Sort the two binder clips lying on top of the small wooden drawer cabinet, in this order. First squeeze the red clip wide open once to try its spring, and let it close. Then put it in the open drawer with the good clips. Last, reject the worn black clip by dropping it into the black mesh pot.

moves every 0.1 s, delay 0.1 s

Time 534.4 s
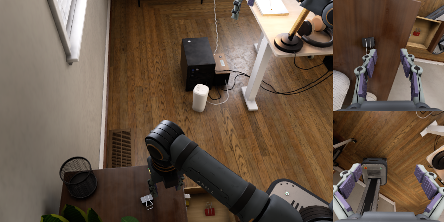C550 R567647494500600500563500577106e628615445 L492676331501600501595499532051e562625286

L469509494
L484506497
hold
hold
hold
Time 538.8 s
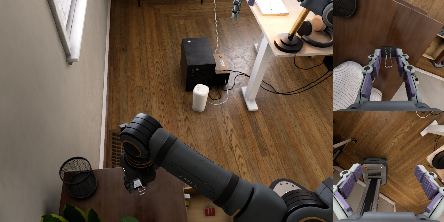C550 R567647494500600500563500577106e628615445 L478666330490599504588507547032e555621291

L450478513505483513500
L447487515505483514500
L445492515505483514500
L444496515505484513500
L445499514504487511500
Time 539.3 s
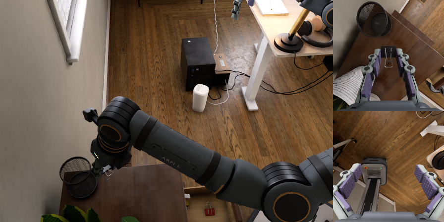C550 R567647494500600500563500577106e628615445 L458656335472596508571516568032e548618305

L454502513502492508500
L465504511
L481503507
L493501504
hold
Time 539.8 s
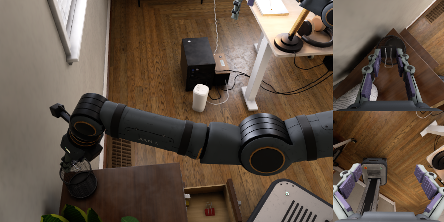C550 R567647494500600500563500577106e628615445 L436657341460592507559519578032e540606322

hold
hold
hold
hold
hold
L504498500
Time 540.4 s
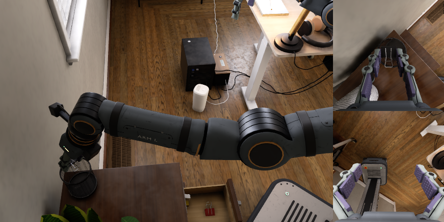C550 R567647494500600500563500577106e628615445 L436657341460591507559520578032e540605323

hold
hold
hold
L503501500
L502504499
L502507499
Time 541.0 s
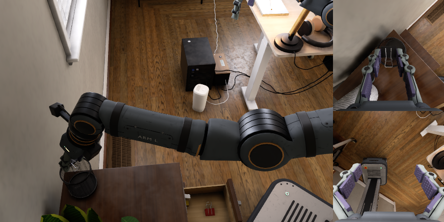C550 R567647494500600500563500577106e628615445 L436657341460591507559520578032e540606323

L502507499500500500519
L502504500
hold
L503499500
hold
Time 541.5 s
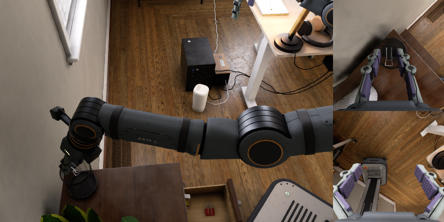C550 R567647494500600500563500577106e628615445 L436660341460591507559520578039e540604324

hold
hold
hold
hold
L505490499500500500507
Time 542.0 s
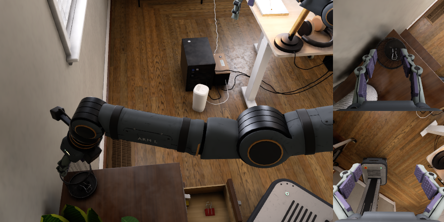C550 R567647494500600500563500577106e628615445 L436660341460591507559520578051e540604324

L509481499500500500515
L519470496
L530464495500500501522
L541465493
L547469493500500500510
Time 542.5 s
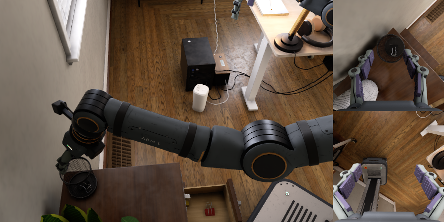C550 R567647494500600500563500577106e628615445 L440653340459591507559521578071e542611317

L543477494
L534483496
L521490497
L511495499
hold
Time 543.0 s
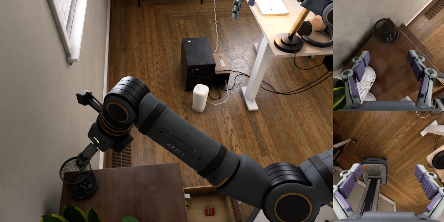C550 R568647494500600500563500577106e628615445 L455643338458591506558521578081e549618301

hold
hold
hold
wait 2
L501498499
hold
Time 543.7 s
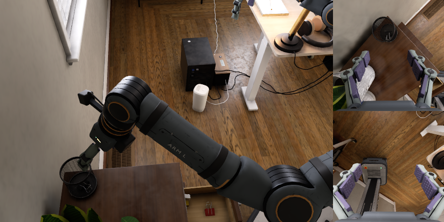C550 R567647494500600500563500577106e628615445 L456643338459591507559520578081e549617301

hold
hold
hold
hold
hold
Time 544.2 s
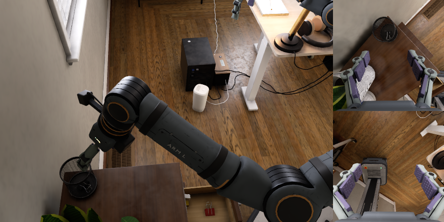C550 R567647494500600500563500577106e628615445 L456643337459591507559520578081e549617301

hold
hold
hold
hold
hold
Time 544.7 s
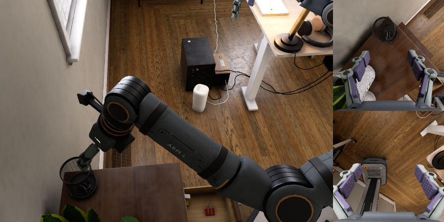C550 R567647494500600500563500577106e628615445 L456643337459591507559520578081e549617301

done
